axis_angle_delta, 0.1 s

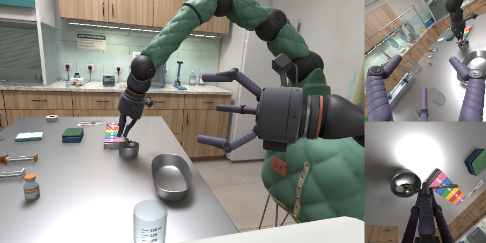R 643 -288 76, 26 -24 -93, 93 -21 31, 11. L 503 123 260, 75 -66 -7, -66 -73 -14, 102. Camera 649 485 343, -27 -93 -27, -96 26 6

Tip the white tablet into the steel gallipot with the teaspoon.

right position: -0.6 0.6 -1.0; rotation: -0.70 -0.72 0.00 9.7; gripper: 0.6
left position: 0.0 0.0 0.0
